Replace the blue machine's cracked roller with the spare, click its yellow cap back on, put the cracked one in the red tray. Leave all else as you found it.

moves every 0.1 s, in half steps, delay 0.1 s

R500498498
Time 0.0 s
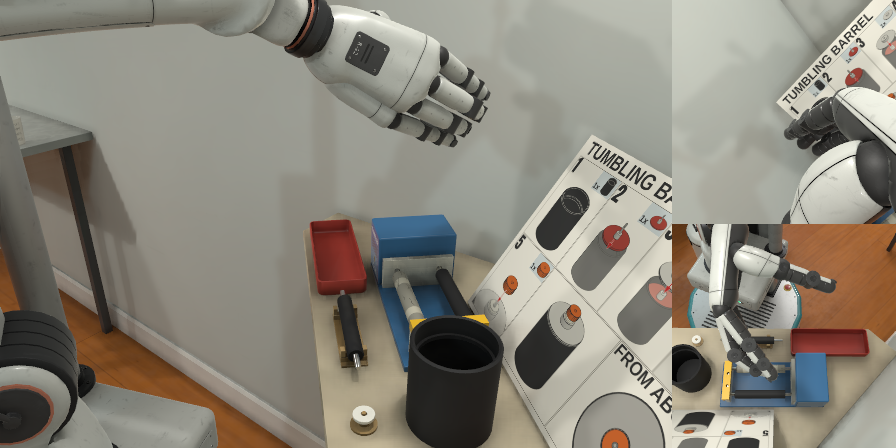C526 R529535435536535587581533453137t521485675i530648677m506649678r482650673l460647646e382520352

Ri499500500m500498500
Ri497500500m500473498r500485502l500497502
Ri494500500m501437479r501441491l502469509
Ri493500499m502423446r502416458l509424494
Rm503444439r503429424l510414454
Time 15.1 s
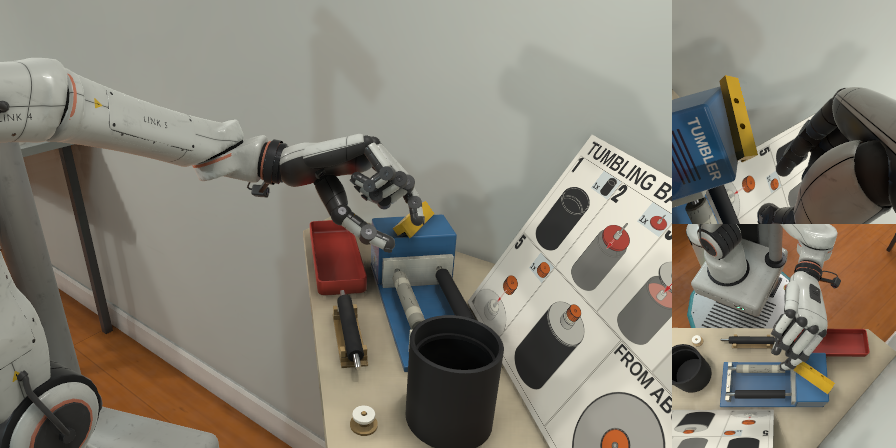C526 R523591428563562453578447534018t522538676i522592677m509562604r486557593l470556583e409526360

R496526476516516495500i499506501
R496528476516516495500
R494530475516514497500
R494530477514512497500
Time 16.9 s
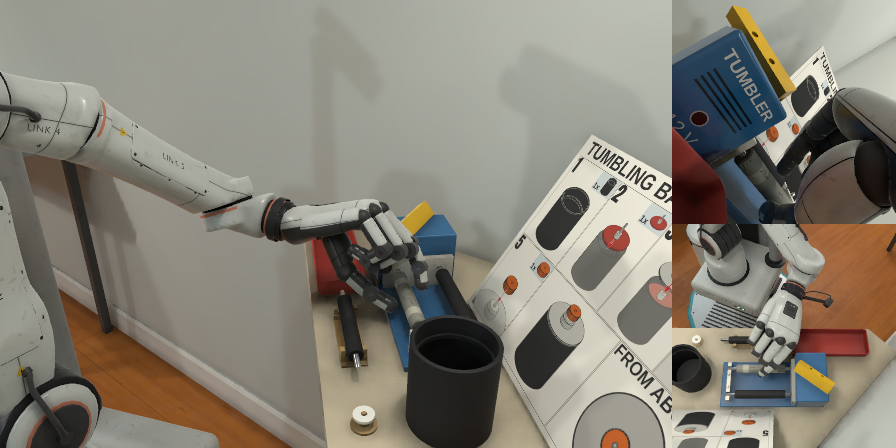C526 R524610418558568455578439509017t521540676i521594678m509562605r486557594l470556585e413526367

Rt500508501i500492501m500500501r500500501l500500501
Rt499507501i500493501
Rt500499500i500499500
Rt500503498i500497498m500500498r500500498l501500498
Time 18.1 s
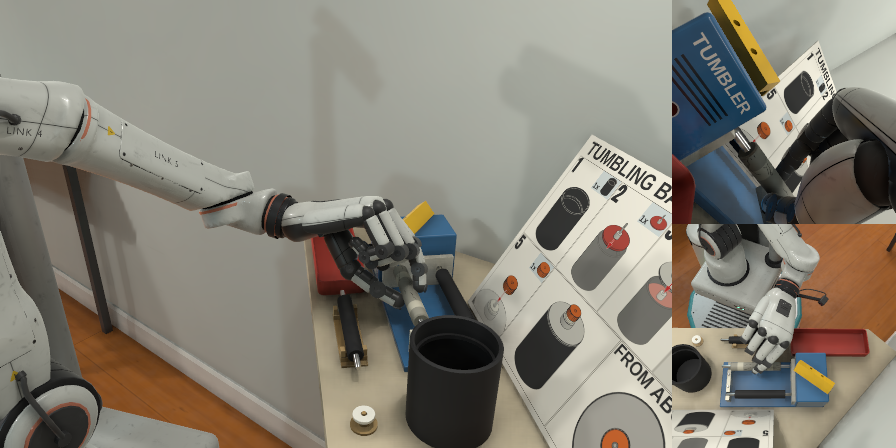C526 R522603414556569454580441510005t522548676i522586677m509562596r486558585l470558577e407527358

R412484515488504527500m500500496r499501496l500501497
R422500548485504531500
R445504580487504531500t500511497m500501497r500502498l500501498
R467508602490504527500
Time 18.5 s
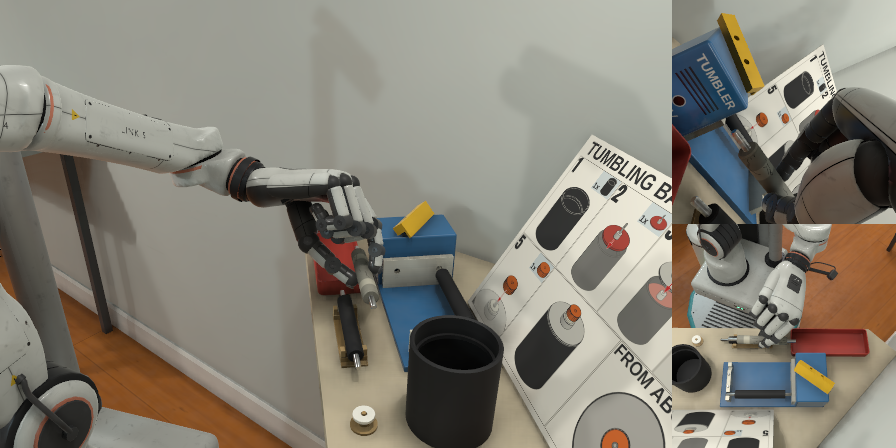C526 R505599421542574448590458512005t522548676i522586677m510562591r486559581l469559574e410526360

R479510611492502523500i501489497m500502498r500502498
R485510611492502521500
R485510609492502519500
R485510605492502519500
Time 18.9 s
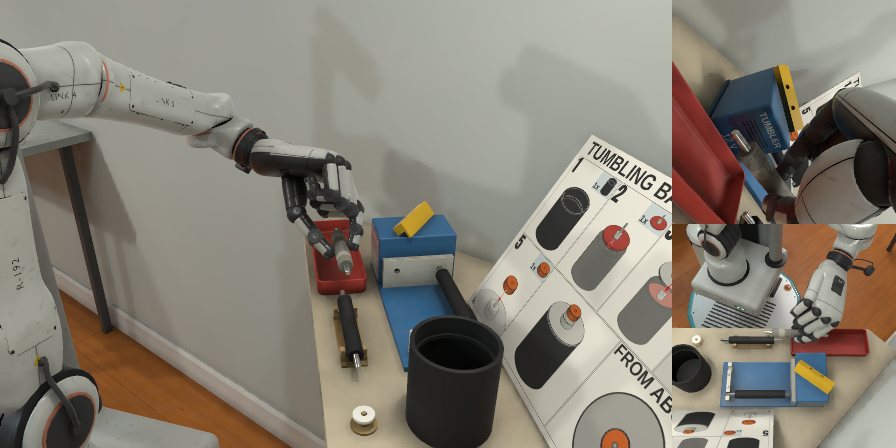C526 R500601445528576441596474513006t522548676i522586677m510564589r486561580l469560573e418528383

R486508595494502518500
R492506570497500514500
R494504546497500508500
R496502522500500504500
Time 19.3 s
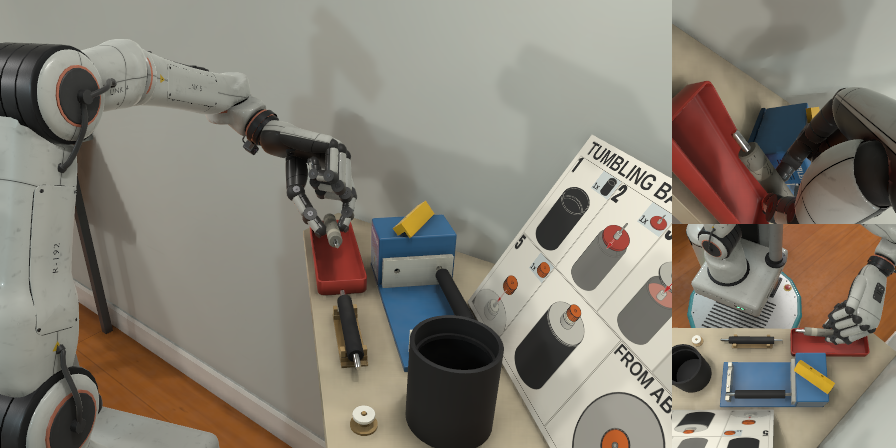C526 R497603462519576437598485512006t522548676i522586677m510564589r486561579l469560573e422532397

hold
hold
R508514501502498498500
R516530501
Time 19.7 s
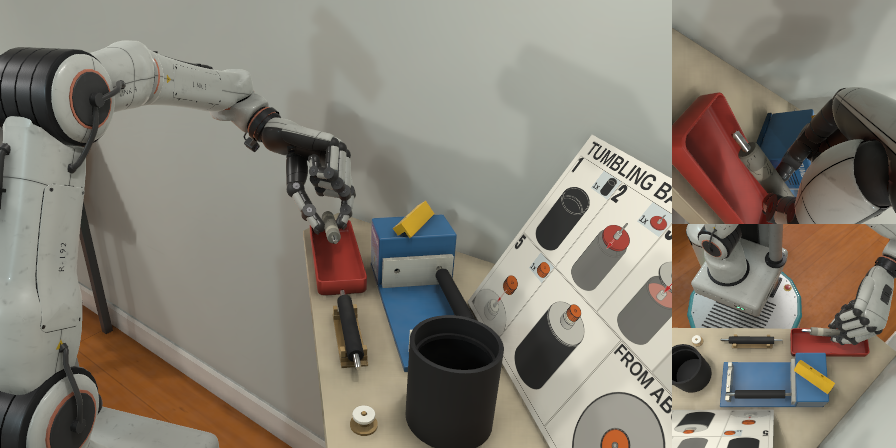C526 R497603465518576437598487512006t522548676i522586677m510564589r486561579l469560573e423534400

R514538501
R508538499t500509498i501491498
R504530498t500503499i500497499
R500520498t500499500i500501500
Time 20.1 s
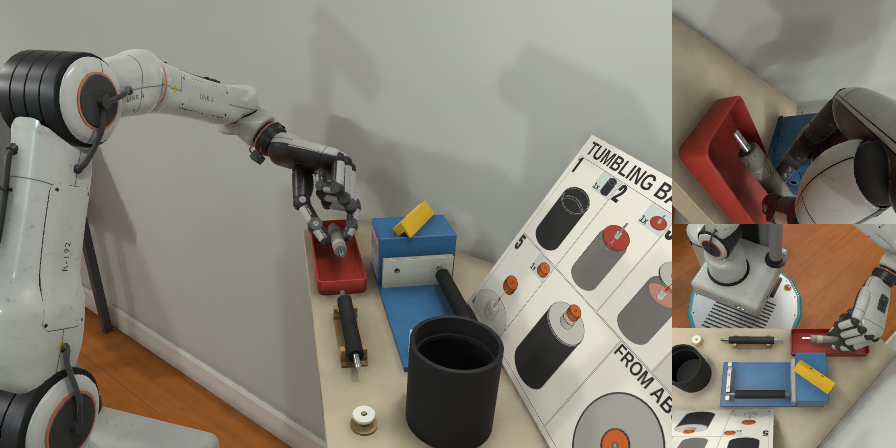C526 R499611465518576437598487513006t522548676i522586677m510564589r486561579l469560573e424535402

hold
hold
R500498498502500500500t500498500m500500503r500499502l500499502
Rt500497500i500502500m500496506r500495505l501497507
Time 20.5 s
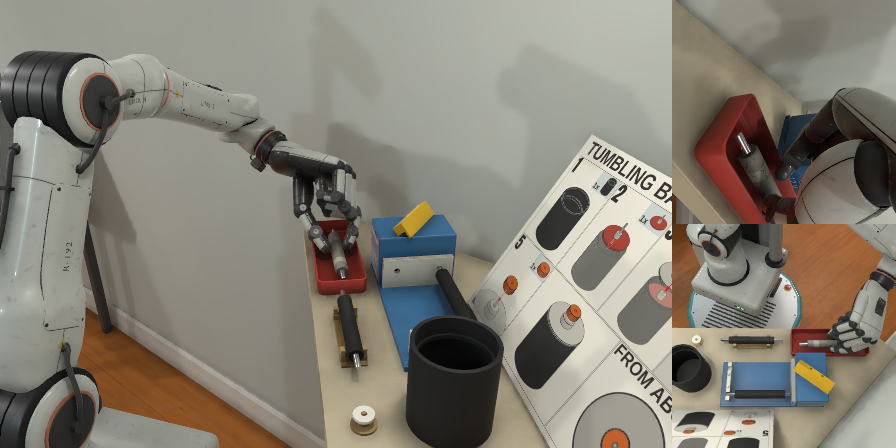C526 R499614465519576438598486513007t522547676i522587677m510564589r486561579l469560573e424535403

R500496498t500495501i499504501m499500508r500498508l500498505
R498482498t500490501i499510501m499497508r500499505l501497505
R494464496t500490501i499509501m499501510r500500503l501498504
R488448477502500496500t500493500r500500503l501498504
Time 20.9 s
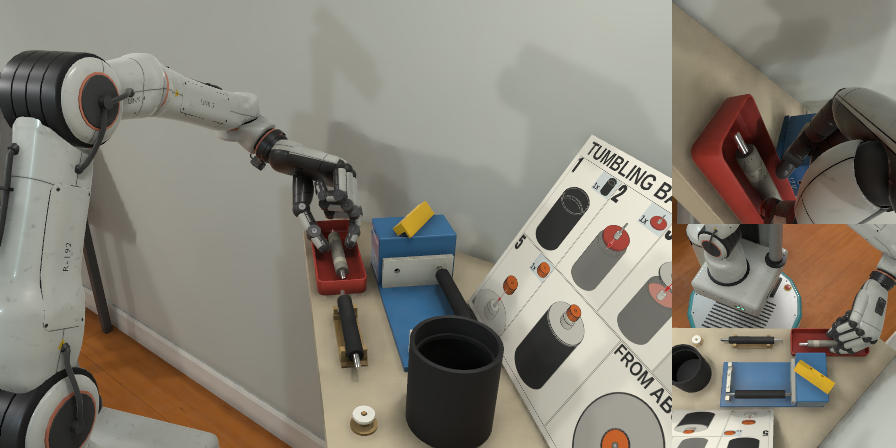C526 R499612465519576438598486513015t521542677i522592678m509562597r486558587l469557578e424535402

R484442454504498494500i500503500r500500503
R490458425507498491500m500500502r500500503l501500502
R500480400509500487500r500500503l501501502
R507496390511500485500m500500501r500500503
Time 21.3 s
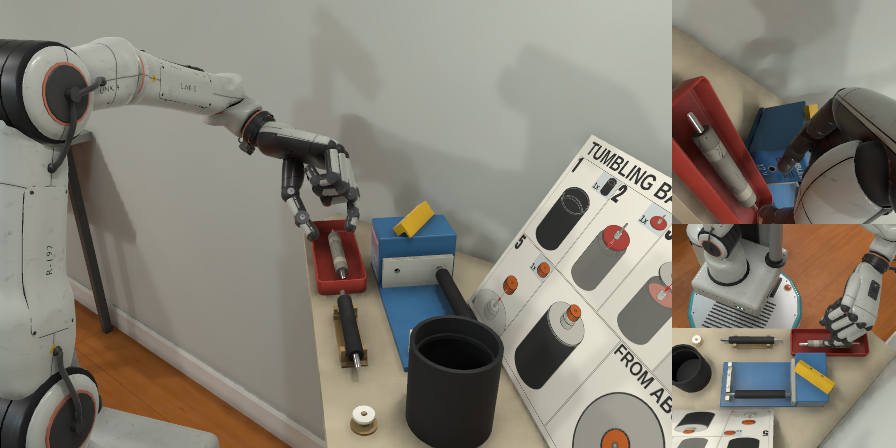C526 R497602453524578442597480513025t521535676i522599678m509562604r486557591l470555583e418528383

R509500392511498485500r500500503
R509504390509500485500l500500501
R509508392509500485500
R509510398509500485500
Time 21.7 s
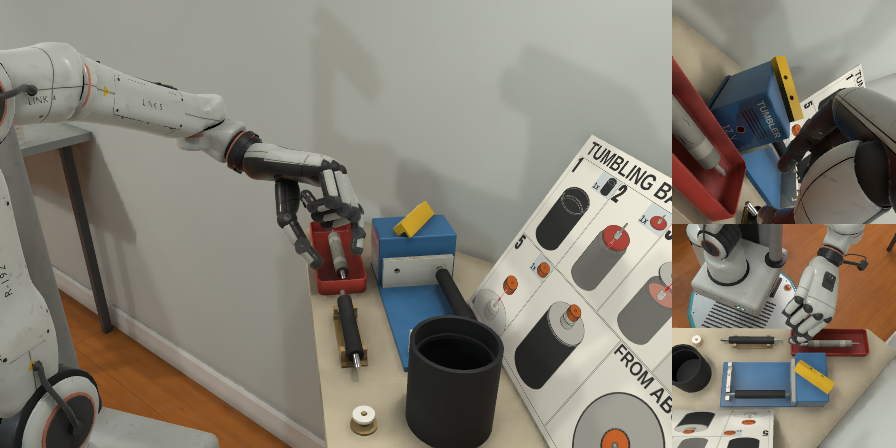C526 R499602433532579448594469512025t521535676i522599678m509562605r486557594l470556584e412526365

R506512408507500487500
R504510432505500490500
R504508454502500494500
R502502478
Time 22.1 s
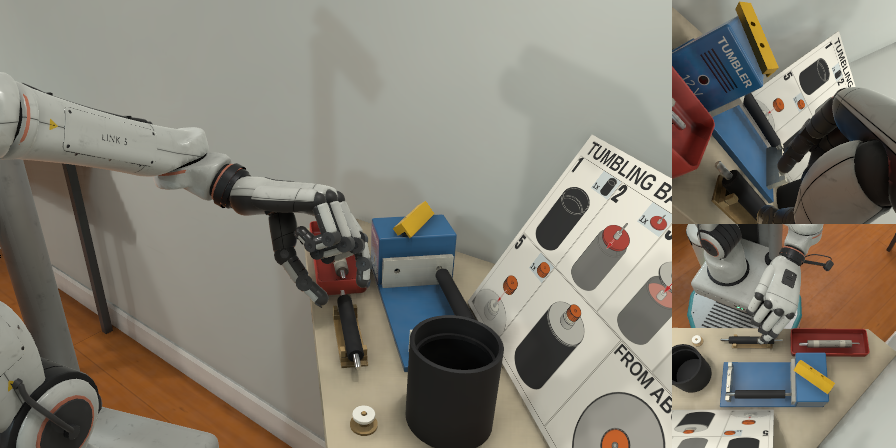C526 R501605414540579454591460511025t521535677i522599678m509562605r486557594l470555585e404529347

hold
hold
R500500500
hold
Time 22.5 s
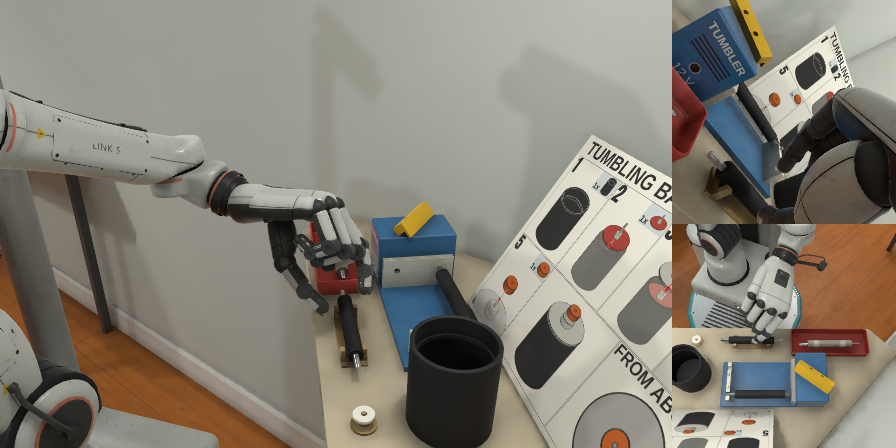C526 R501605411541579454590459511025t521535677i522599678m509562605r486557594l470555585e402529345

hold
R502510494t500505500i500494500
R505522490
R507530489500502500500
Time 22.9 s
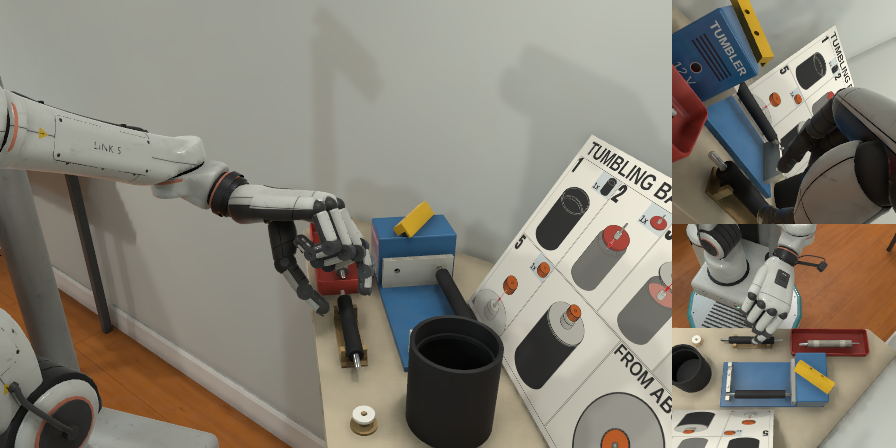C526 R501606411541579454591459511024t521535677i522598679m509562605r486557594l470555585e402529345

R507534489t500504500i500495499r500500499l500500499
R507530489t500501500i499499499r499500500l501500500
R507520491t500501500i500496500
R503512492t500506500i500492500
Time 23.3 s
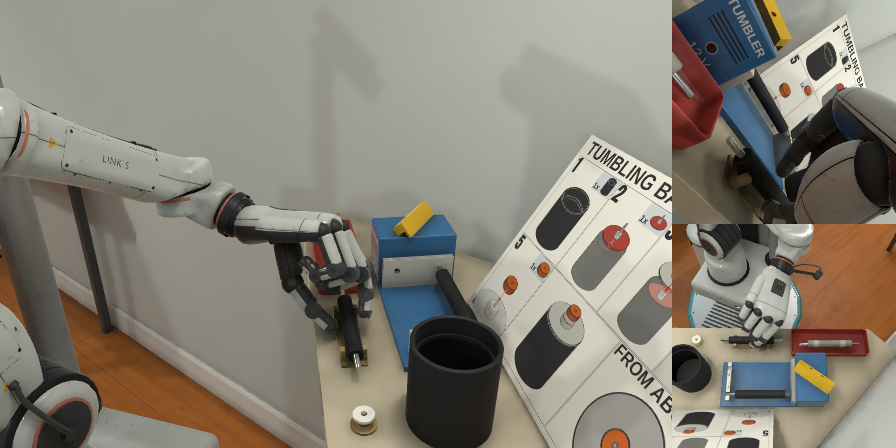C526 R503613408541579453591459510015t522541677i522592678m509562605r486557594l470555584e403528348

Rt500511500i501489500
R500500500t500504499i500497499r500500499l500500499
Rt501509497i501494497m500500497r500501496l500501497
Rt501514495i502489495m500499495r500500496l501500496
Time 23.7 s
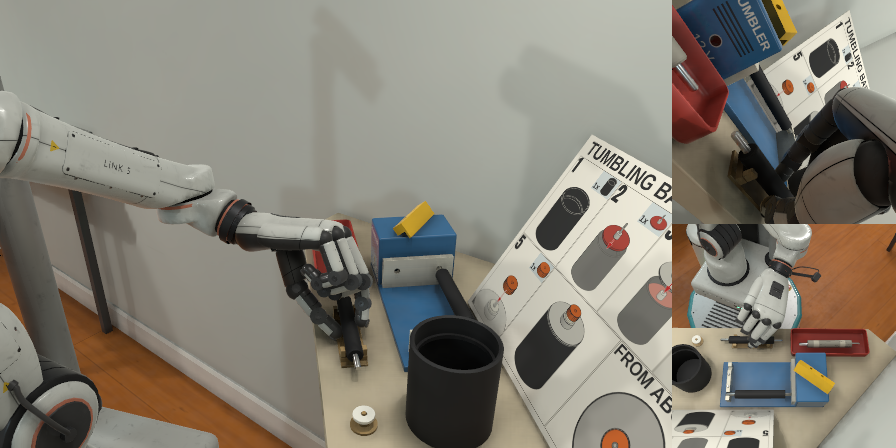C526 R503615408541579453591459510008t521545677i522586678m509562605r486557593l470555584e403528348

Rt502515496i502488496m500500495r500500496l501501496
R500496498m500500495r500500496l501501496
R502482498t502515496m500500495r500501496
R504466500500500498500i501490497r500501496l500501497
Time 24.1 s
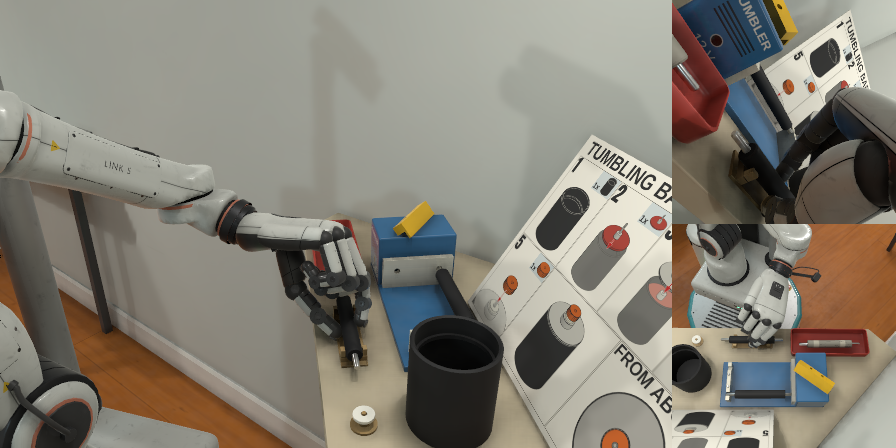C526 R503615408540579453591459510007t522545676i523584677m509562600r486557588l470557580e403528348

R512450503498500496500m500500496r500501496l500501497
R524446506497500494500m500500496r500501496l500501497
R549462514493500487500
R570488522490500481500i502490497m500500496r500501497l500501497
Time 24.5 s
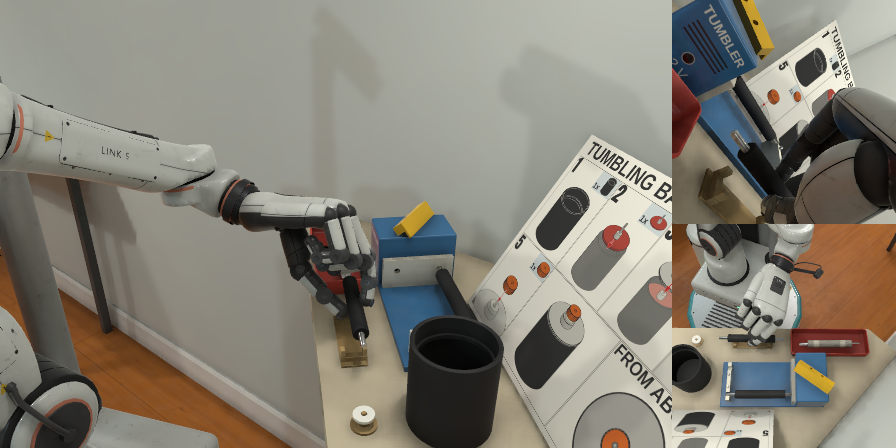C526 R506605409542577453590457510006t522546676i522584677m509562594r486558583l469558576e402529347

R574508522488500481500
R565516520490500481500m500501497r500502498l500501498
R545520514495498486500
R522522506497498492500
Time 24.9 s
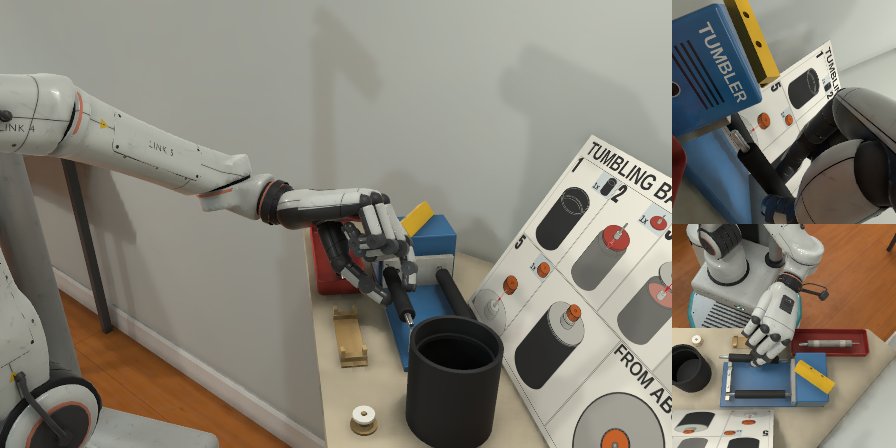C526 R523605413552567446583447514006t522546676i523584677m509563590r486560580l469559573e412526365

R508512501m500501499r499502499
R502504498500498498500
hold
hold
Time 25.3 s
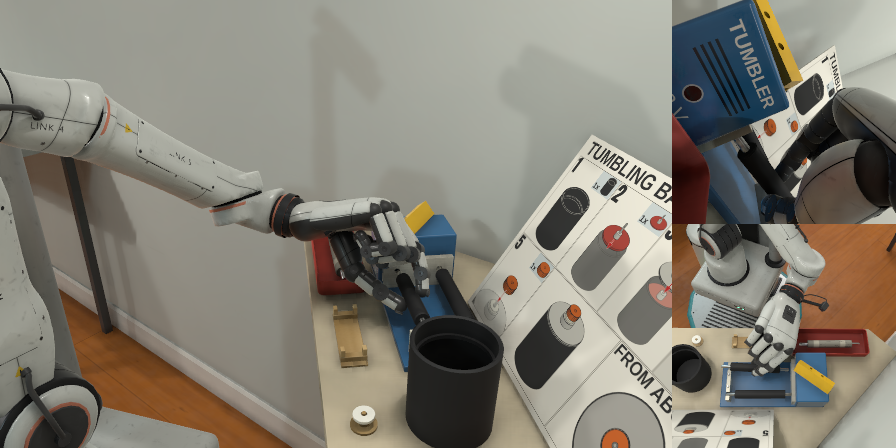C526 R525608414554565446582445515007t522546676i523584677m509564589r486561580l469560572e413526367

R498500500
R498500504
R497502508502498498500
R495502508
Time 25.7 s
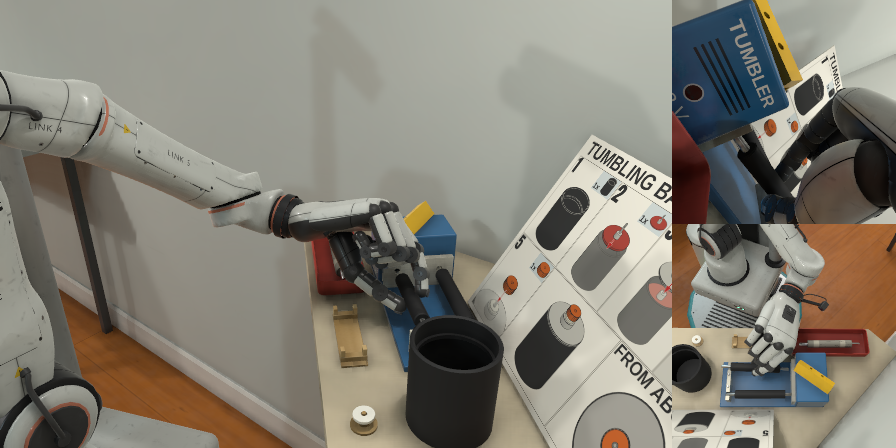C526 R525608414554565446582445515007t522546676i523584677m509564589r486561580l469560572e413526367

R495500508
R497500510
R499500508504500502500
R500502504506500502500
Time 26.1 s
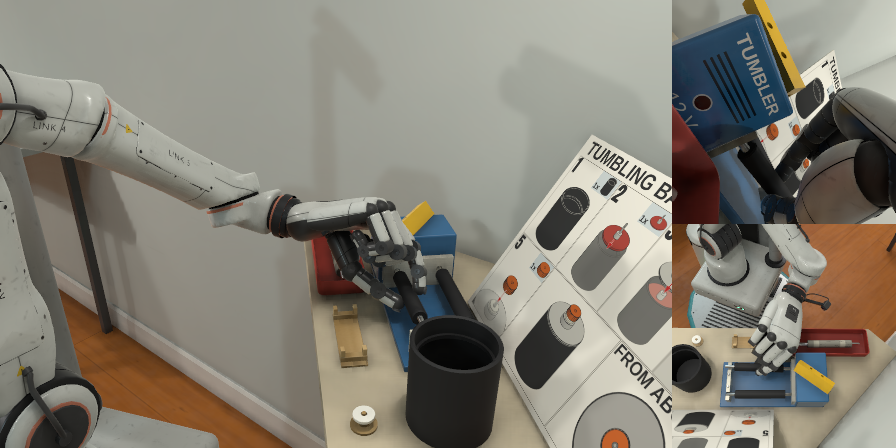C526 R524608417555565447581444516007t522546676i523584677m509564589r486561580l469560572e414526368

R500502500508500501500
R498502498508500501500
R498502498508498501500
R500504498508498501500
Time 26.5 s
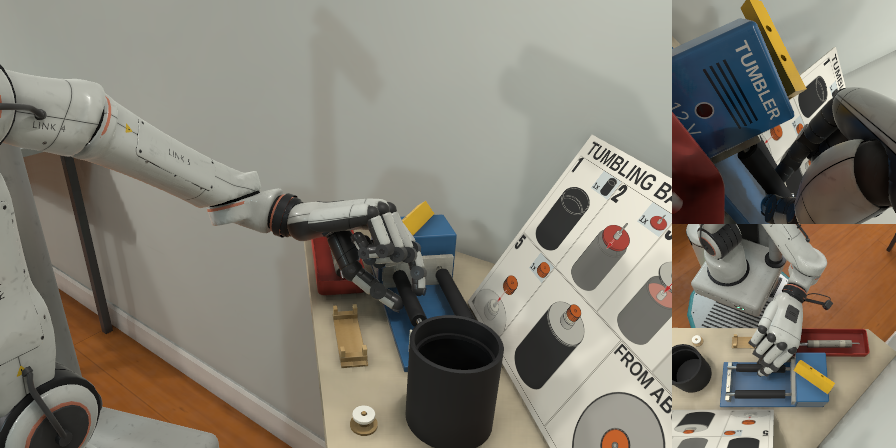C526 R524609417554568451582444513007t522546676i523584677m509564589r486561580l469560572e413526367

R500504496508500501500
R498504498506500501500
R498502498504500500500
hold
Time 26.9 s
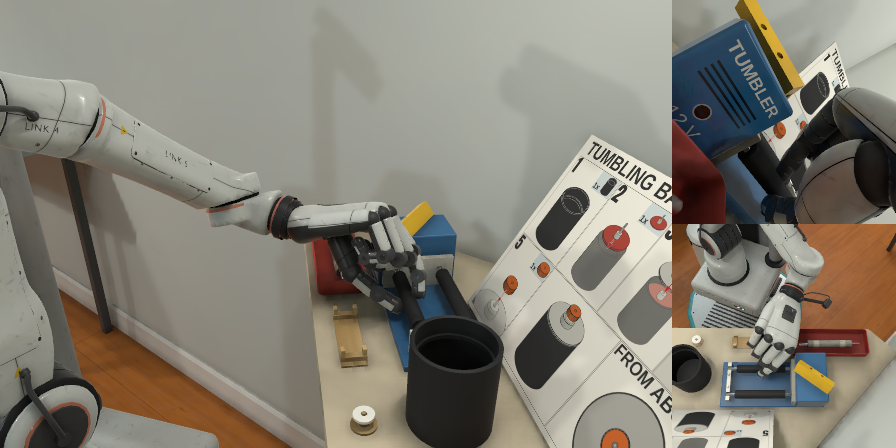C526 R524611417554571455582444510007t522547676i523584677m509564589r486561580l469560572e412526366

hold
R500500496t501508498i501494498
Rt500501500i500499500
R500498496t500499500i500501500
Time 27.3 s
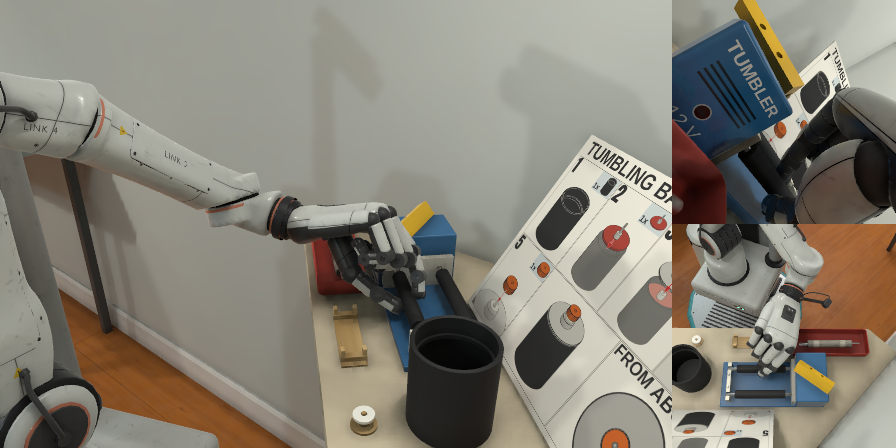C526 R524611417554571455582444510007t522547676i523585677m509564589r486561580l469560572e412526366

R500496498
R494486503t500499500
R487470511t500499500i500501500
R483450517498498500500t500493500i499507500m500500503r500499502l500499502
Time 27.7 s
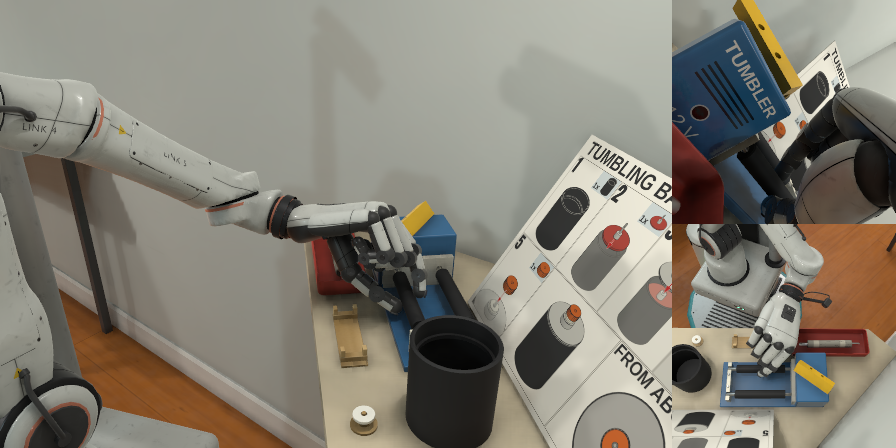C526 R523609418554571455582444510009t522545676i523586677m509564589r486561580l469560572e411526364

R484436523492494501500t500487500i499514500m500499507r500497505l501497504
R494432528486488503500t500483500i499518500m500496508r500497509l501497508
R501436530480482504500t500482500i499519500m499499509r500499506l501499504
R505446531476480504500t500482500i500519500m499500509r500499504l500500502
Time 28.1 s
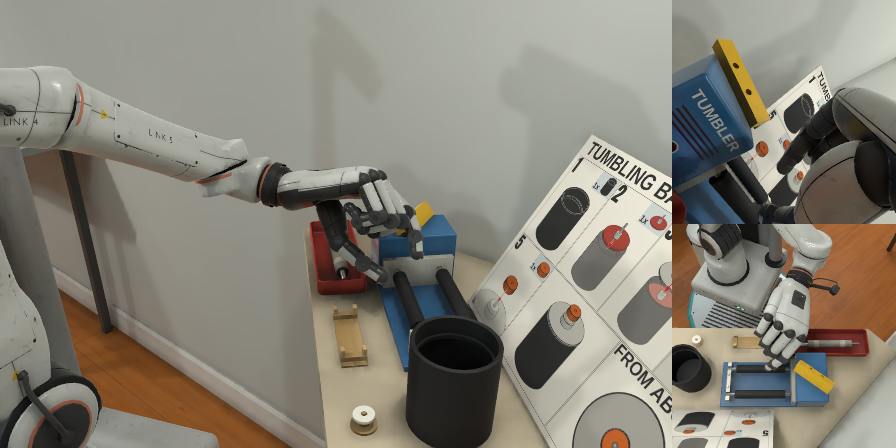C526 R521595424556568453582446520030t521530676i522602678m509561597r486558587l469556578e409526360

R505456531476480504500t500482500i500518500r500500503l501500502
R505468533476480504500t500482500i500518500m500500504l500500502
R505480533476478504500t500482500i500516500m500500502r500500503l501500502
R505494533476478504500t500488500r500500503l500500502
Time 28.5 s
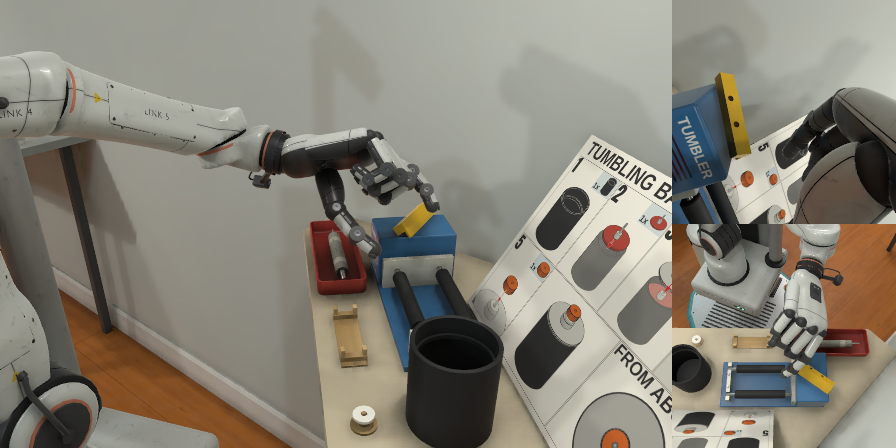C526 R523587430560562450580454539061t521511677i522623678m508562604r486558590l469557581e409526360

R505500533478478504500l501500502
R505502533478478504500r500499502l500500502
R503502530476478504500l501499502
R503504530476478504500
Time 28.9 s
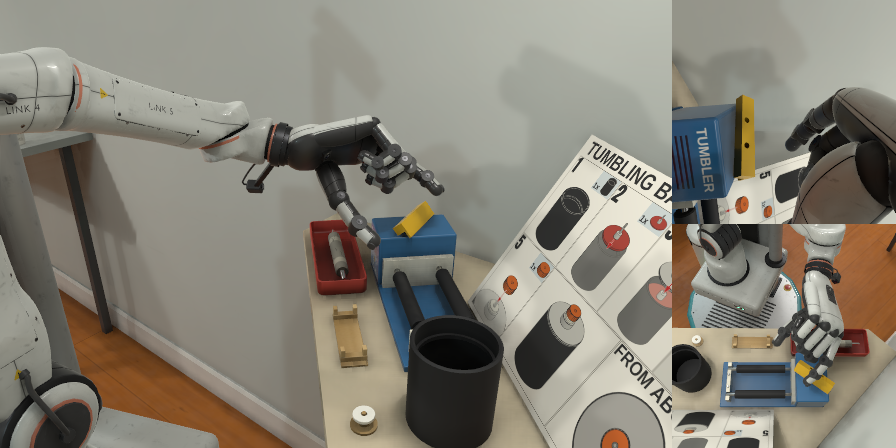C526 R525586438566554449573467559078t521499676i522633678m509562605r486558593l469557583e410526362

R505502531476478504500
R505502531476478504500
R505502531478478504500
R505502531477478506500
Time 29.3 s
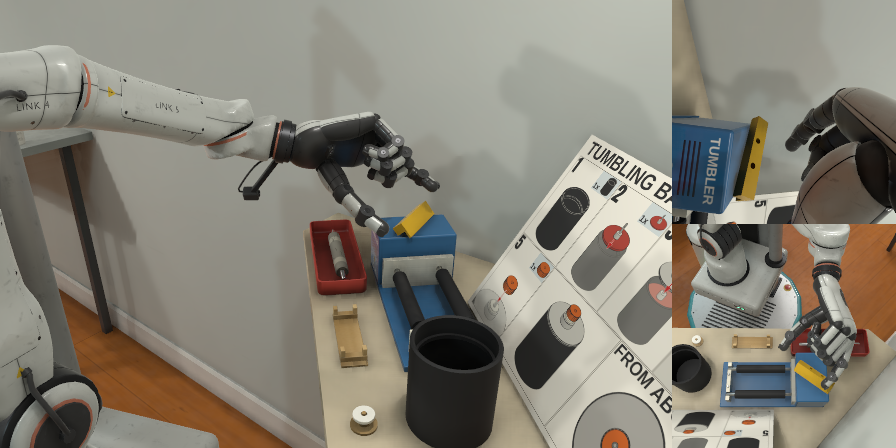C526 R526587446574545450562485577078t521498677i522633678m509562605r486557594l470556584e412526365

R506500527480480504500
R504502520484484503500
R503502512490488503500
R501498506496494502500
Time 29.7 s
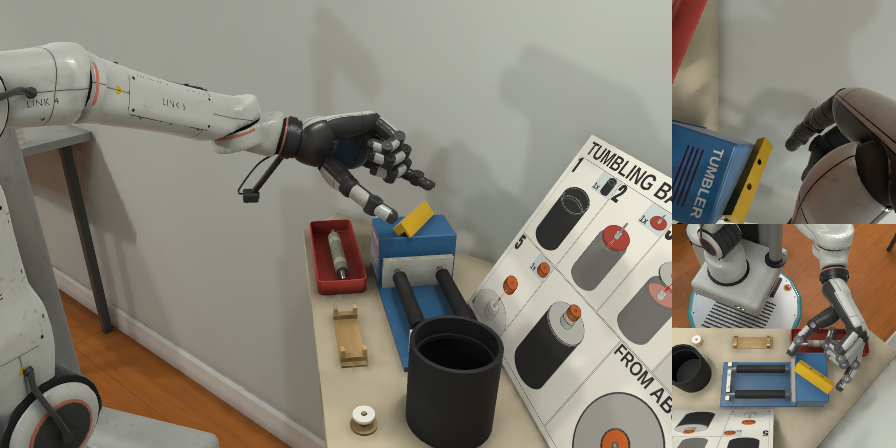C526 R528587452578541453552498585078t521499677i522633678m509562605r486557594l470556584e413526366

hold
hold
hold
R500518498
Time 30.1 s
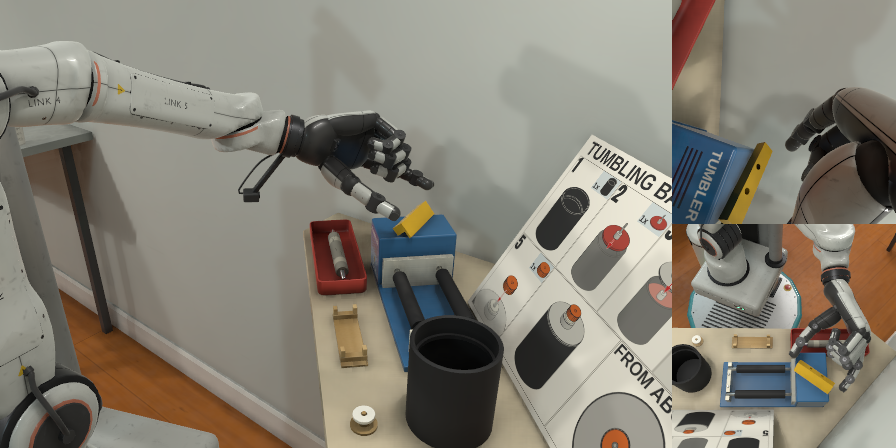C526 R528587453579540454550501587078t521499677i522633678m509562605r486557594l470556584e413526366

R500534498500498500500
R502540498
R500532496t500503500i500495500
R500520496t500509500i500490500
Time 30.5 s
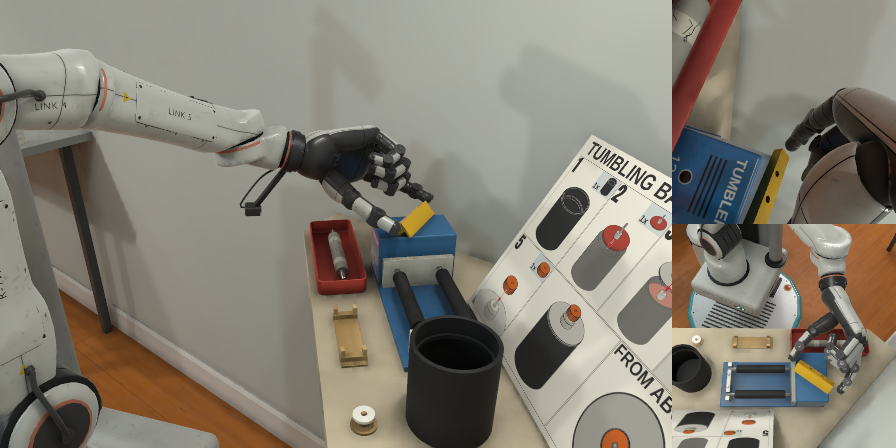C526 R528594453580540455549501587077t521499677i522633678m509562605r486557594l470556584e414526368

R500508498t500512500i500486500
Rt500512500i500493500
Rt500501500
Rt501512501i501486501m500500498r500500498l500500498
Rt502524500i502473499m500499495r500500496l501500496
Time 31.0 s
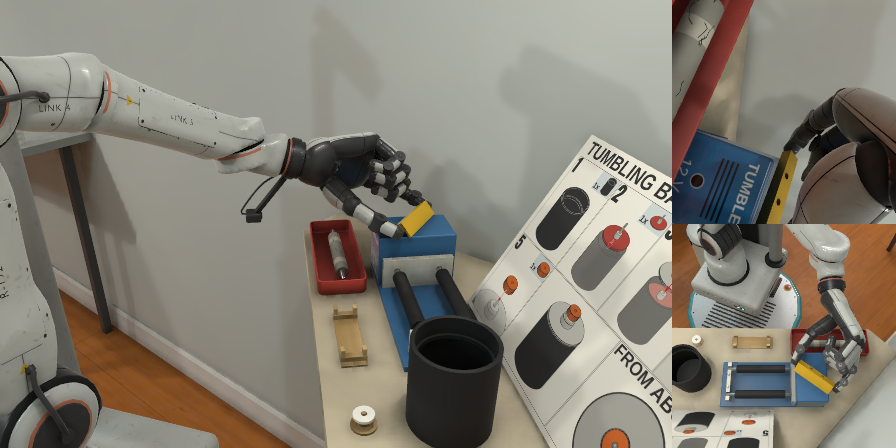C526 R528596453580540455549501587066t521506676i522624678m509562605r486557594l470556584e414526369

R498496498t502535498i502465497r500500496
R500482496m500500495r500500496l501501496
R501466492502502502500t502535497i502466496m501500495r500500496l501501496
R504464476508512505500r500501496
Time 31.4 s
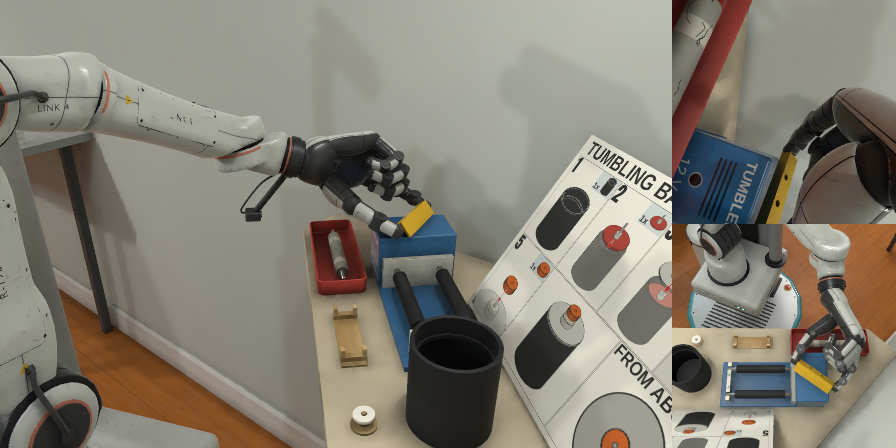C526 R528594452580540455549501587063t521507677i521622678m509561600r486557589l470556580e414526368

R510474459515520509500m500500496r500501496l500501497
R512484449519524512500m500500496r500501496l500501497
R511488445519526514500
R511492445517528513500t501535497m500501496r500501496l500501497
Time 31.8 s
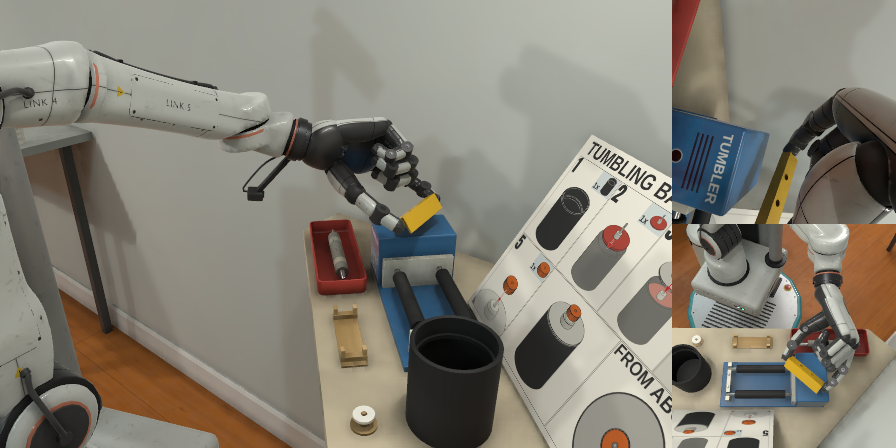C526 R530589443569551449562495578063t522507677i521622678m509561594r486558584l470558575e411526364

R513492445517528511500
R513492445519528512500
R511494443519528512500m500502498r499502499l500501499
R513496443517526511500
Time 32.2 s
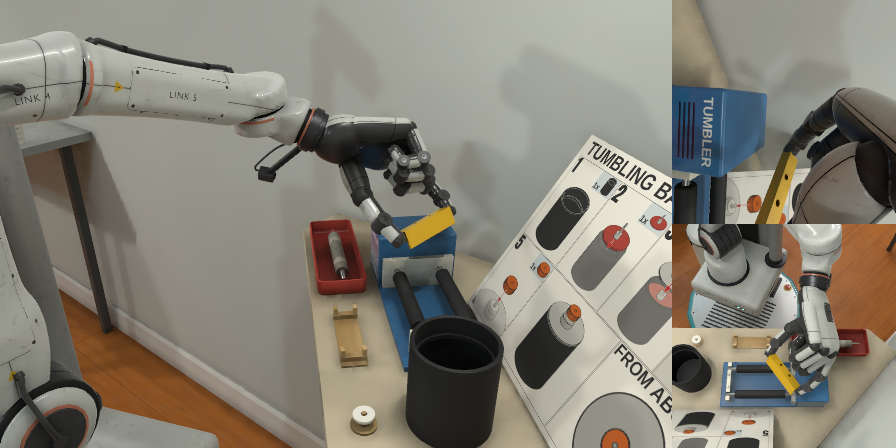C526 R531588432554563445576492565064t521507677i521622678m509562591r486558581l469559573e410526363

R513498441517528513500
R513502443519528514500r500502499
R513506441519528512500
R511510441517526511500
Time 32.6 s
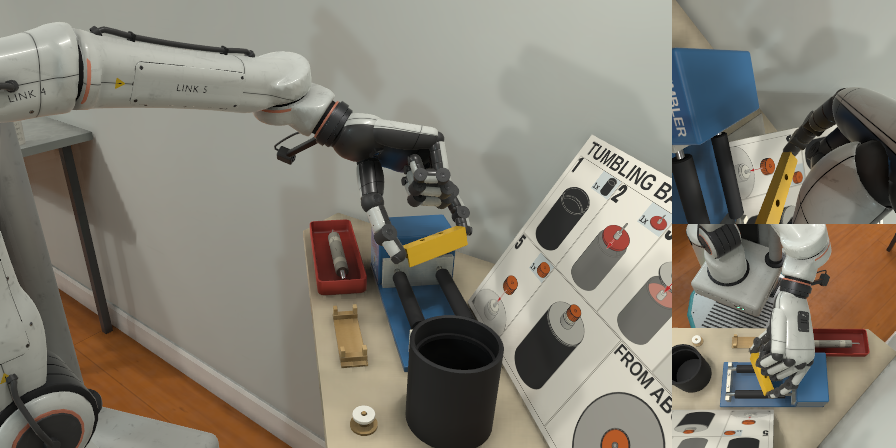C526 R533590418533578446589493544065t521507677i521622678m509564589r486561580l469559572e410526363

R511514441517526511500
R513518441517526511500
R513522441517526511500
R511528443515526511500
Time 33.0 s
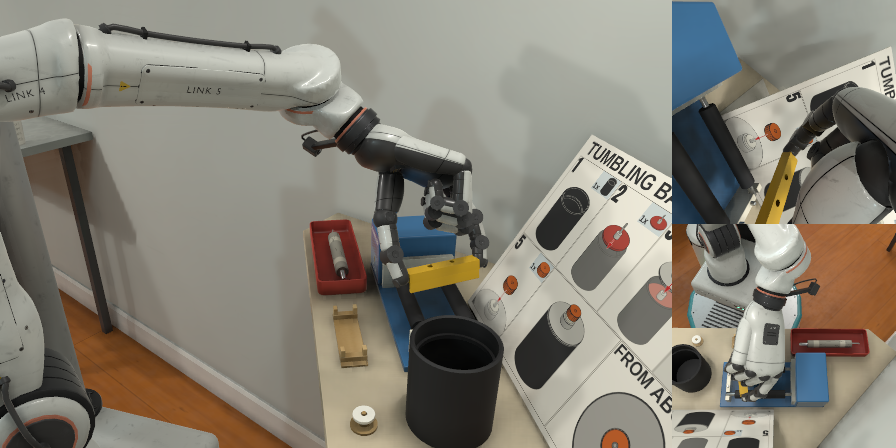C526 R535594406515587453597496524065t521507677i521622678m509564589r486561579l469559572e410526364

R508532453513522509500
R505532470508512505500
R501528488502504500500
R500516498
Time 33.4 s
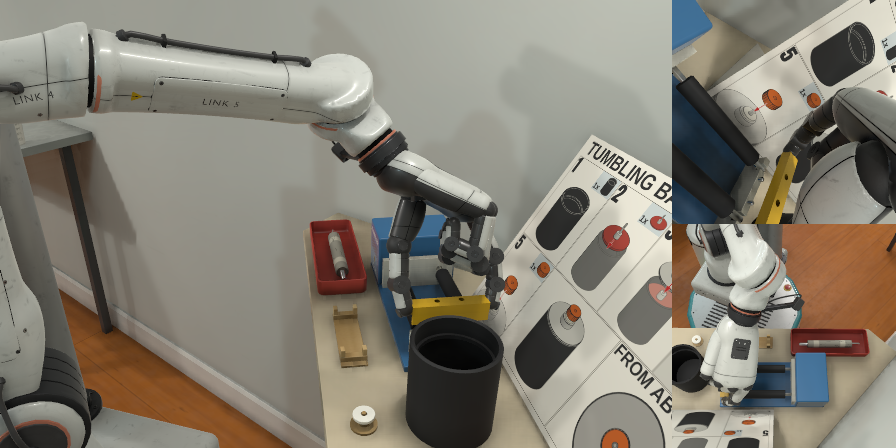C526 R536601398504591459599501512065t521507677i521622678m509564589r486561579l469559572e411526365

hold
R498498498
hold
hold
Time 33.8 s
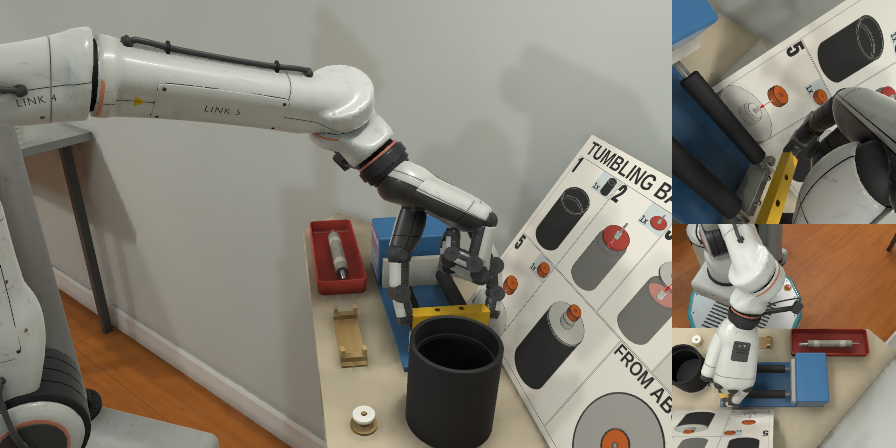C526 R536603398504591459599501511065t521507677i521622678m509564589r486561579l469559572e412526365

R500506500
R500514500498500500500
R500518498
R498516498
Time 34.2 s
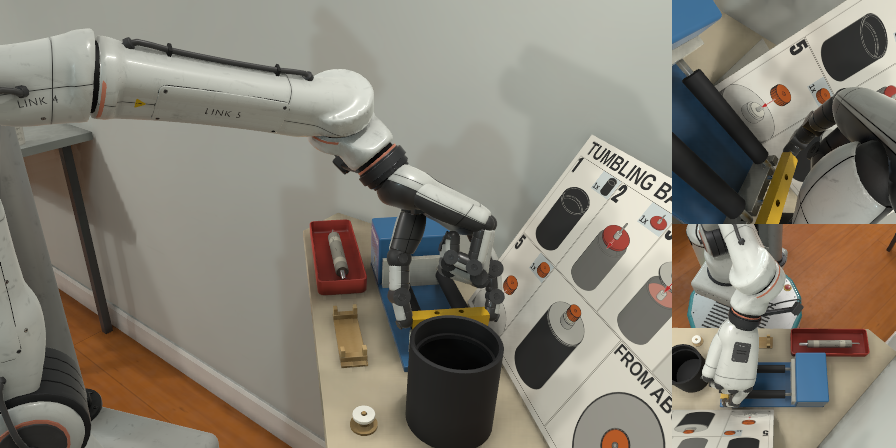C526 R536605398504591458599501511065t521507677i521622678m509564589r486561579l469559572e412526366

R498514500
R498512500
R496514500
R496516500
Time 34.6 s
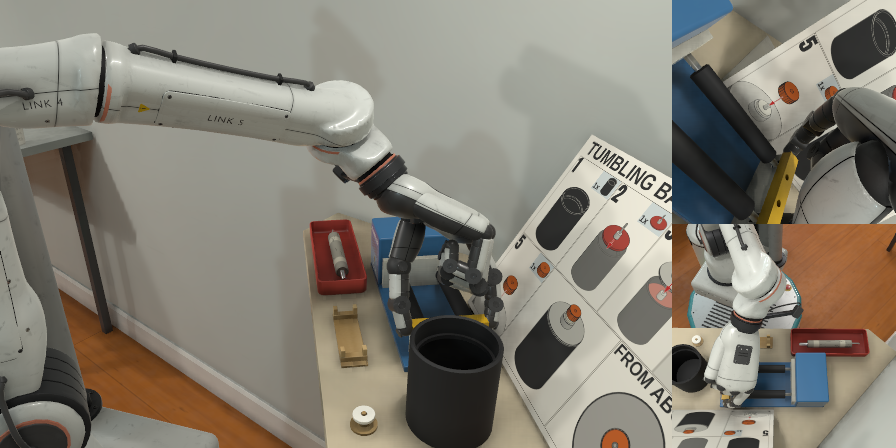C526 R536607398505591458599500511065t520508677i521622678m509564589r486561579l469559572e413526366

R496516498500502502500
hold
hold
R496506496500498502500t504531498i504468497
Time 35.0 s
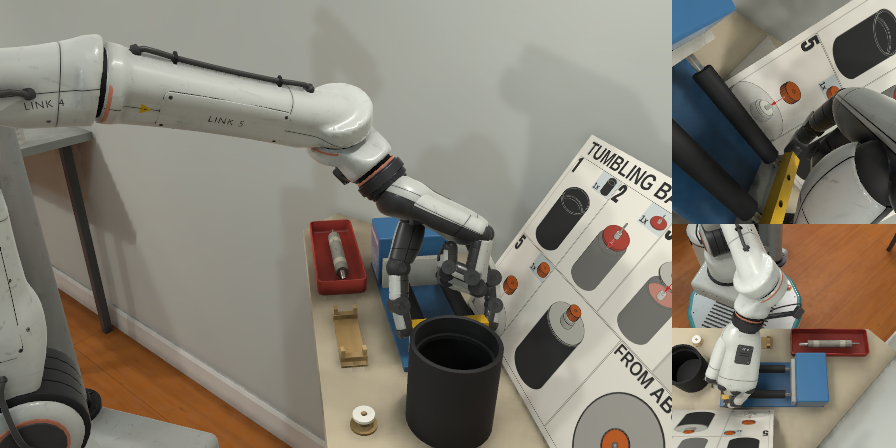C526 R536608398505591458599500511064t518508677i520622678m509564589r486561579l469559572e413526366

R498500496t504523499i503476498
R498496496502498502500t503518500i503480500
R498492496502496500500t502515500i502484500
R498494496500498500500t500513500i501486500
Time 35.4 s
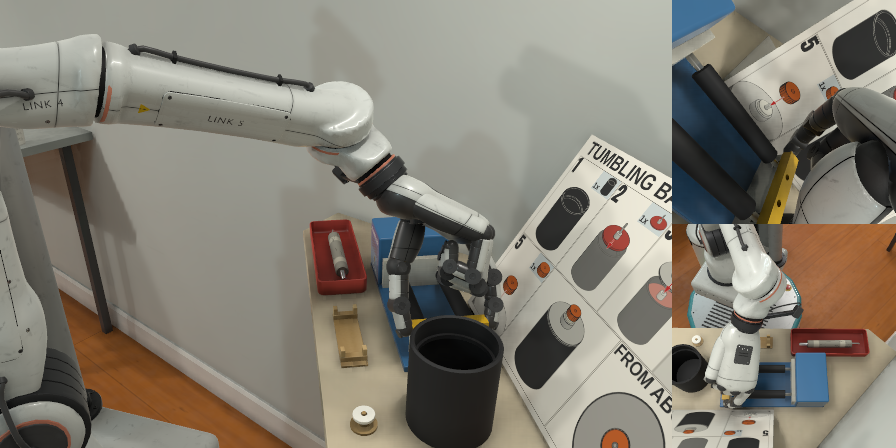C526 R536607398505591458599501512065t520507677i521622678m509564589r486561579l469559572e412526366

Rt499511500i501488500
Rt498509500i500489500
Ri500490500
Rt498506500i500493500
Rt499502500i500498500
Rt500499500i500501500
R498488498t500499500i500501500
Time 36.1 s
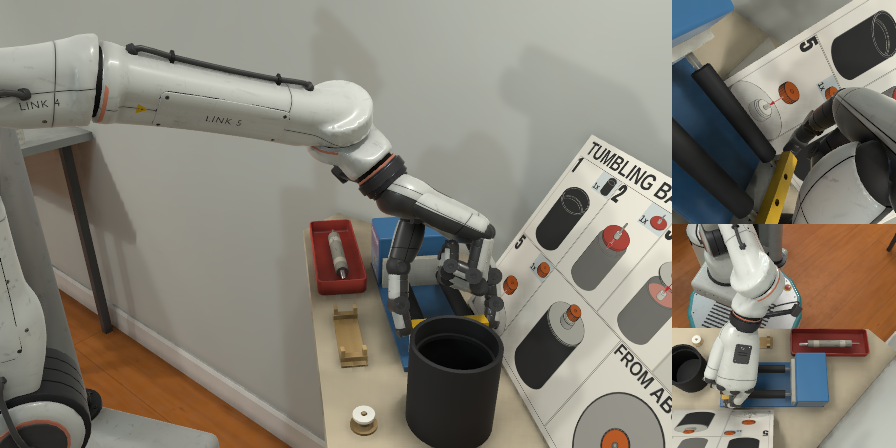C526 R536607398505591458599501513067t522506677i522624678m509564589r486561579l469559572e412526366

R498476500t500498500i500502500
R496460500t500498500i500502500
R492446501496500500500t500495500i500506500m500499502r500499502l500499502
R475432506488500499500t500494500i500508500m500499508r500500505
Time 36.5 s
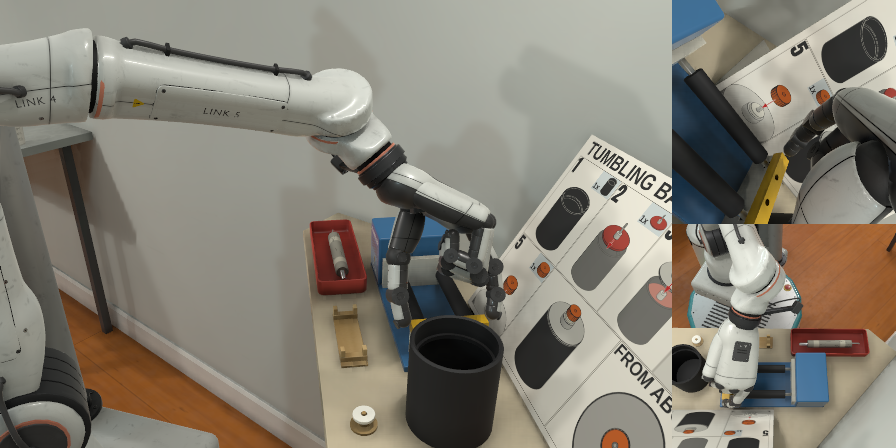C526 R536602398505591458599500513070t522504677i522626678m509564589r486561579l469559572e411526365

R455426512478502498500m500499508r500498505l501497507
R443430515472504498500m500500509r500497509l501498504
R442446517470504497500m500499508l501498507
R455464512476502500500m500499507r499501505l501499506
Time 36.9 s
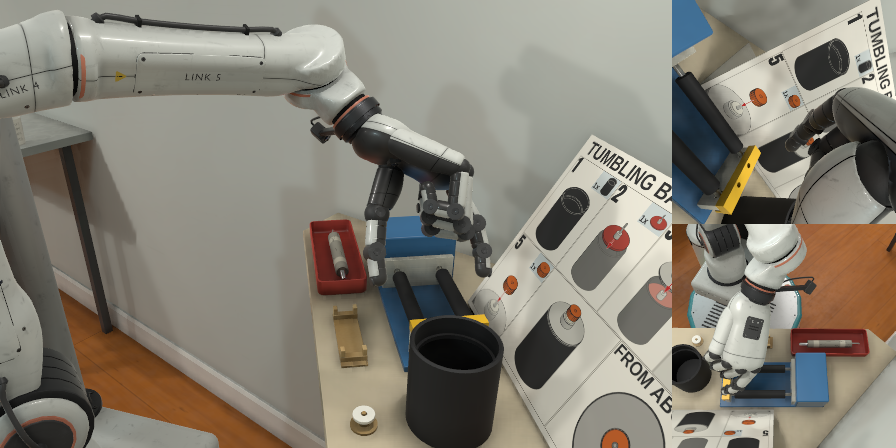C526 R526585400507583444599500512079t522498677i521634678m509563599r486558588l469556578e409526363

R469478507484502501500r500500503
R484490503490502501500m500500502r500500503
Rr500499502l500500501
R500500498l500500501
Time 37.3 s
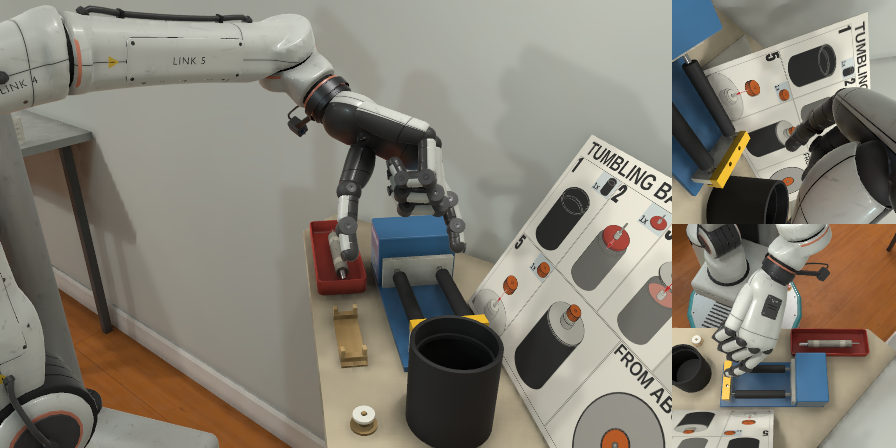C526 R521581402507576436599500511079t522498677i521634678m509562605r486558593l470555584e409526363

Rr500499501
hold
hold
hold
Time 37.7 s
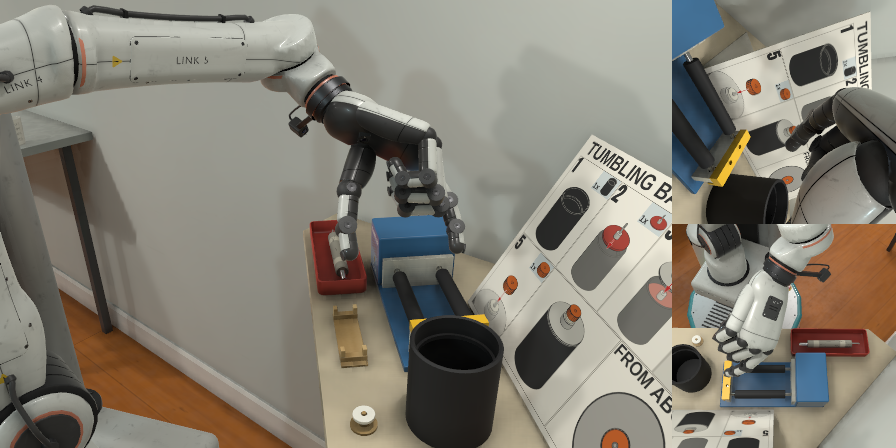C526 R521581402507576435599500511079t522498677i521634678m509562605r486557594l469555585e410526363

hold
hold
hold
hold
